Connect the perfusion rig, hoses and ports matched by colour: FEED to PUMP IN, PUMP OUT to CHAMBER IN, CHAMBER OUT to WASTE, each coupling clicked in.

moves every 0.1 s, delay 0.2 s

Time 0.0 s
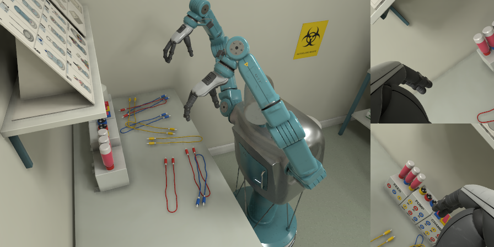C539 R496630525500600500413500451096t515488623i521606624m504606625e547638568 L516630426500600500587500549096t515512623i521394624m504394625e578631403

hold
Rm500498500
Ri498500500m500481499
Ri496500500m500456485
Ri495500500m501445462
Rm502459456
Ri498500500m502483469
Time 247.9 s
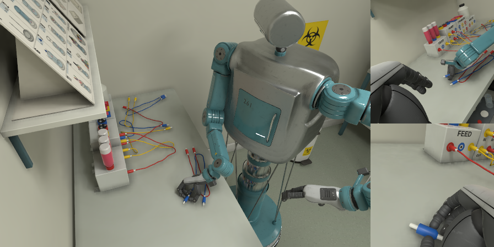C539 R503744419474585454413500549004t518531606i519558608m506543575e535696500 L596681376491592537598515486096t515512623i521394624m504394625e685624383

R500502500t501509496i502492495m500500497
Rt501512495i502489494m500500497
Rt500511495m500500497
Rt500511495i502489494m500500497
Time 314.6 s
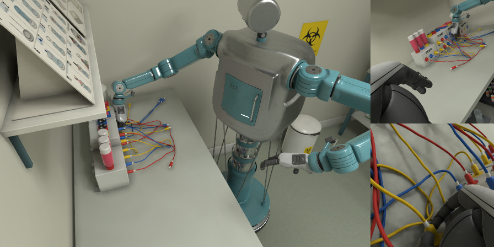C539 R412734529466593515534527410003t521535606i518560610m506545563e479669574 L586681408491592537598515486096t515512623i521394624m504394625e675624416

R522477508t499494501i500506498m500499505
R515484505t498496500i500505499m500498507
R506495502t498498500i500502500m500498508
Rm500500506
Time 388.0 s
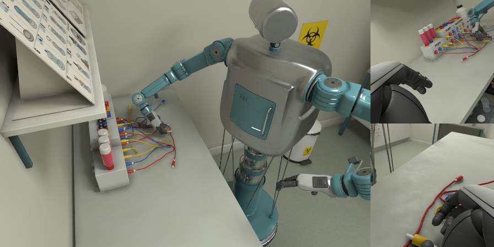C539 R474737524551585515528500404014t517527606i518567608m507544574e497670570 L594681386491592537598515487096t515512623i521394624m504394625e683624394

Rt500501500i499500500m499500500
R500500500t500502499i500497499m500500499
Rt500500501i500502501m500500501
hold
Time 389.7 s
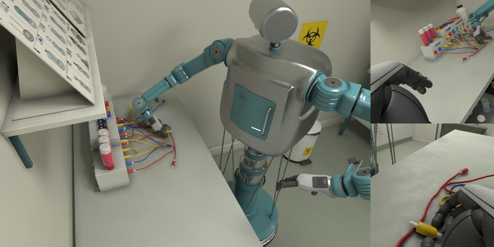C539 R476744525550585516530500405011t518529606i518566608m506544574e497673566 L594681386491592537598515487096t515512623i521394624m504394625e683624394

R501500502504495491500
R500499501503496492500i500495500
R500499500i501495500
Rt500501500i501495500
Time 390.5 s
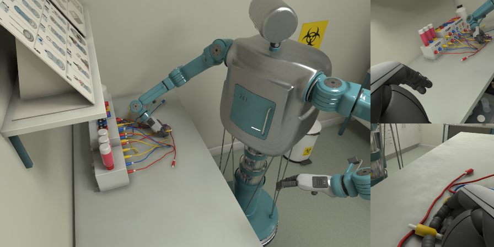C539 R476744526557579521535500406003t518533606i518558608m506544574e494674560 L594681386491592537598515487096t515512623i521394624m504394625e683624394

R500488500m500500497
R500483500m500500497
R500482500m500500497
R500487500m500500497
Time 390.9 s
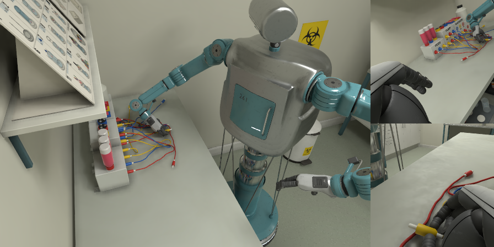C539 R476740526557579521535500406001t518534606i518557608m507544570e494672563 L594681386491592537598515487096t515512623i521394624m504394625e683624394

hold
Rm500500497
hold
Rm500500497
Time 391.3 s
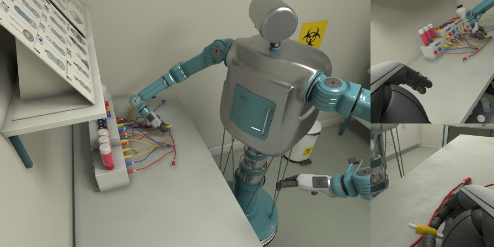C539 R476736526557579521535500406001t518534606i518557608m507544567e495671565 L594681386491592537598515487096t515512623i521394624m504394625e683624394

hold
Rt501512494i502488493m500501498
R497499501500505500500t502518490i504483489
R494497502501511500500t502518489
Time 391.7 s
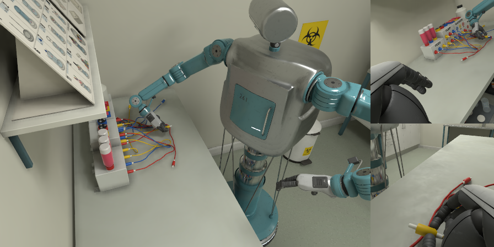C539 R476736526557579521535500406001t518534606i518557608m507544563e495671565 L594681386491592537598515487096t515512623i521394624m504394625e683624394

R488493504501521501500t502519489i504481488
R484490504502530501500i504482488
R480488506502536501500t502515492i503485491e515484533
R479488506503539501500t501511494i502489493m500500499
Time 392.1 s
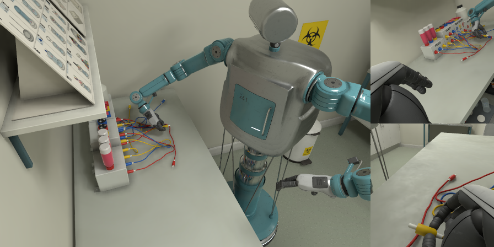C539 R472733526561579506508502400002t518535606i518557608m507545563e497669572 L594681386491592537598515487096t515512623i521394624m504394625e683624394

R478487506503540501500t501510495i502490494
R479487505503541500500t501512494i502488493
R479487505503541500500t502514492i503486491m500500501
R479488506503541500500t502516491i503485490
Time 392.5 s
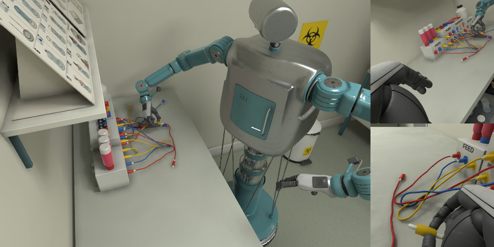C539 R464729527556580479459505409002t518534606i518557608m507545562e503663583 L594681386491592537598515487096t515512623i521394624m504394625e683624394

R479488506502540499500t502518490i504483489
R480489506502540498500t503519488i504481487e513473519
R484491504502532499500
R489494502501522499500
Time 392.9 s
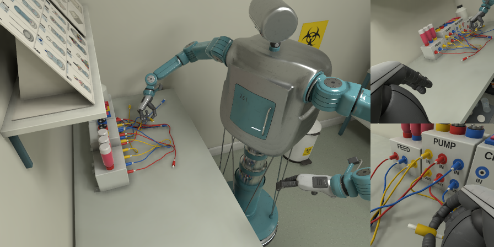C539 R453723529534581452412510453002t518535606i518557608m507545563e514652596 L594681386491592537598515487096t515512623i521394624m504394625e683624394

R491497502500516499500t502519489i504482488
R492498503501515499500t501515492i503486491m500500499
R493498502501514499500t501510495i502489494e488477500
R494497500500514499500t501509495i502491494e495489500
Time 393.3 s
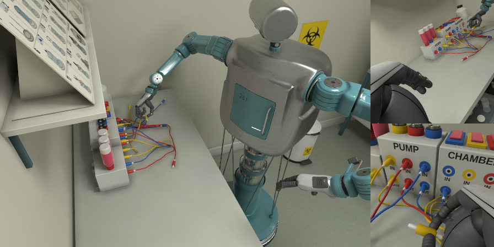C539 R448721530521581446403512479001t518535606i518557608m507545563e511642598 L594681386491592537598515487096t515512623i521394624m504394625e683624394

R491495501500517499500e515515504
R488494503500521499500
R486495504501524499500
R484495504501528498500e527554488
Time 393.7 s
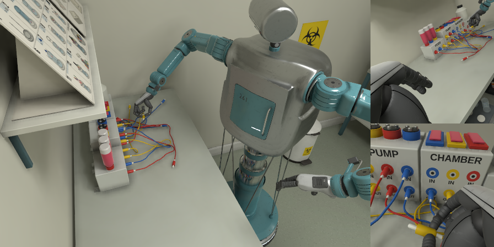C539 R445719530511581443401513499002t518534606i519557608m507545562e511641598 L594681386491592537598515487096t515512623i521394624m504394625e683624394

R480493504501535498500t501511495i502489494m500500501e518554479
R478492504500539498500t501513493i502487492
R477491504500541498500t502515492i503485491
R477493503500541497500t502517491i502484489e481532465
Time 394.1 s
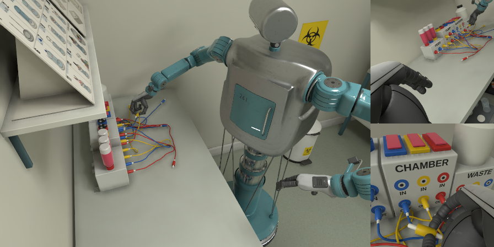C539 R437717531488582444410516541002t518534606i520557608m507545562e522662594 L594681386491592537598515487096t515512623i521394624m504394625e683624394

R476497501499540497500t503519489i502482488e473526461
R477503500499536498500i504482487
R478511497499530498500
R481513495500521499500
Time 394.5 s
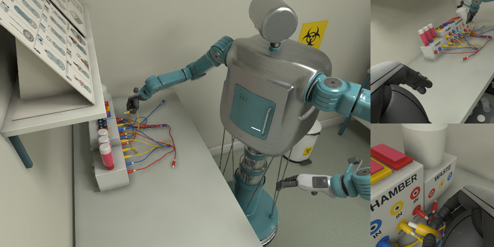C539 R426715533462582457448520583001t517535606i518557608m507545563e516677580 L594681386491592537598515487096t515512623i521394624m504394625e683624394

R486511495500511499500
R493507497t503518490i504483489
R497503499500501500500t502514493i503486492m500500499
Rt501509495i502490494
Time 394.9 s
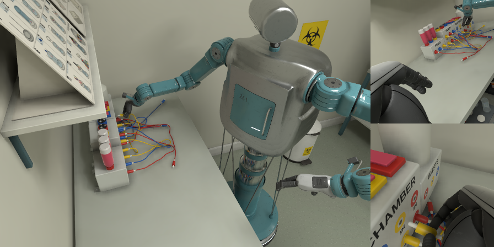C539 R419720531454583467472521593001t518535606i518557608m507545563e508683565 L594681386491592537598515487096t515512623i521394624m504394625e683624394

R500500500t501509496i502491495
hold
hold
hold
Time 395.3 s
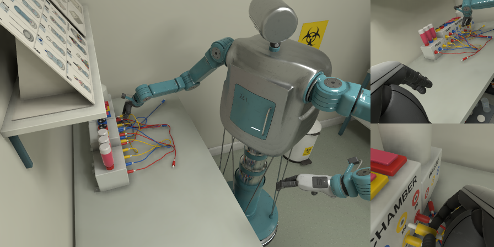C539 R419720531454582467472521594002t518534606i519557608m507545562e508683564 L594681386491592537598515487096t515512623i521394624m504394625e683624394

Rt502510495i502490494m500500501
R498500500501500498500
R495499500502499495500i501489493
R494499499501499495500t501511495
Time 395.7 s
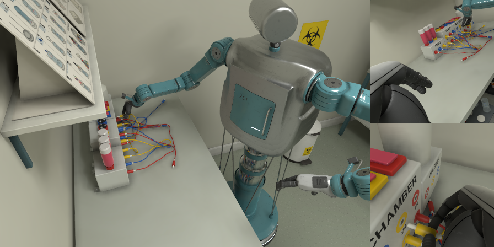C539 R419720531455583468472521594002t518534606i520557608m507545562e507683564 L594681386491592537598515487096t515512623i521394624m504394625e683624394

hold
R499500500500500499500t501511494
Rt501512494
Ri503488493
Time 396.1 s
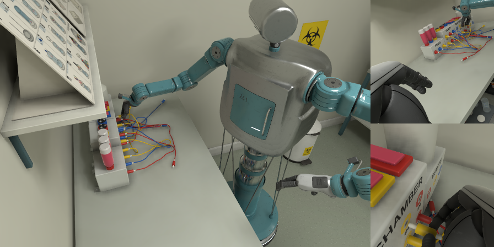C539 R417720531459585468472522594002t518534606i518557608m507545563e505682562 L594681386491592537598515487096t515512623i521394624m504394625e683624394

Ri503488492
Rt502513493i503487492
hold
R499499499500499501500
R499499499499499502500
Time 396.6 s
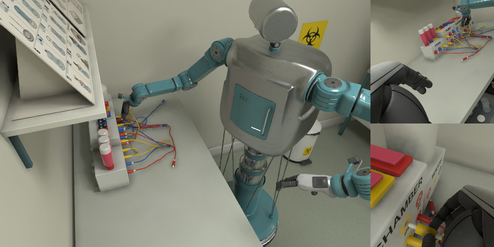C539 R417720531459585468472522594002t518534606i518557608m507545563e504682562 L594681386491592537598515487096t515512623i521394624m504394625e683624394

R498499499499499502500
R496500499
R495500498
R495500498
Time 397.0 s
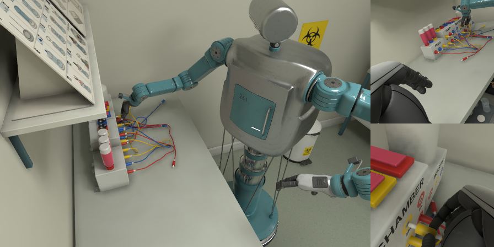C539 R416719530458584467471522593002t518534606i518557608m507545563e505682563 L594681386491592537598515487096t515512623i521394624m504394625e683624394

R496500498t502514493i503486491
Rt502516492i503485490
Rt503517490i504483488
Rt503519489i504481487
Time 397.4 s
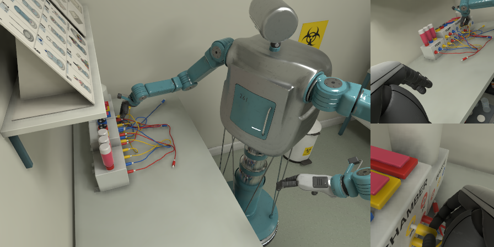C539 R415719530458584467471522593002t518534606i518557608m507545563e504682562 L595681386491592537598515487096t515512623i521394624m504394625e683624394

hold
Rt504521487i505480485
R496499498t505528480i507475478
R494499497i507474477
R492498495t505529480i507473477e493496497
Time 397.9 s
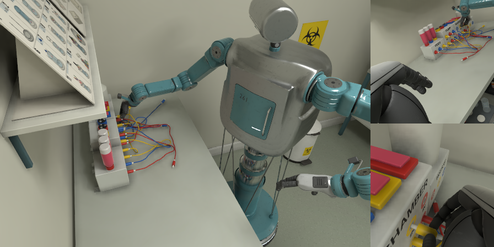C539 R415719530457584467471522593001t517535606i518557608m507545563e504682562 L595681386491592537598515487096t515512623i521394624m504394625e683624394

R490498494t505529479
R489497494i507473476
R487497493
R486497493
